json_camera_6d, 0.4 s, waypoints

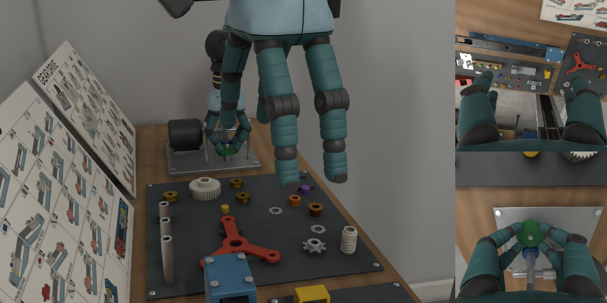R -2 -21 1021, 1 92 39, -99 8 -15, 23, tips 20 -20 131, 19 20 131, -19 20 131, -19 -21 131. L 38 -13 361, 2 92 39, -31 -37 88, 112, tips 19 66 131, 19 -66 131, -19 -66 131, -19 66 131. Base. Camera 1286, -2 -92 -39
{"right": {"position": [-0.002, -0.021, 1.021], "rotation": [0.169, 0.382, -0.909, -0.986, 0.077, -0.151], "gripper": 0.023, "thumb": [0.020, -0.020, 0.131], "index": [0.019, 0.020, 0.131], "middle": [-0.019, 0.020, 0.131], "ring": [-0.019, -0.021, 0.131]}, "left": {"position": [0.038, -0.013, 0.361], "rotation": [-0.952, 0.136, -0.276, -0.307, -0.367, 0.878], "gripper": 0.112, "thumb": [0.019, 0.066, 0.131], "index": [0.019, -0.066, 0.131], "middle": [-0.019, -0.066, 0.131], "ring": [-0.019, 0.066, 0.131]}, "base": [0.000, 0.000, 0.000]}

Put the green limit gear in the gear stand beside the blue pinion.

{"right": {"position": [-0.001, -0.020, 1.020], "rotation": [0.169, 0.382, -0.909, -0.986, 0.077, -0.151], "gripper": 0.035, "thumb": [0.018, -0.026, 0.131], "index": [0.019, 0.026, 0.131], "middle": [-0.019, 0.026, 0.131], "ring": [-0.019, -0.026, 0.131]}, "left": {"position": [0.038, -0.013, 0.362], "rotation": [-0.952, 0.135, -0.276, -0.307, -0.368, 0.878], "gripper": 0.112, "thumb": [0.019, 0.066, 0.131], "index": [0.019, -0.066, 0.131], "middle": [-0.019, -0.066, 0.131], "ring": [-0.019, 0.066, 0.131]}, "base": [0.000, 0.000, 0.000]}
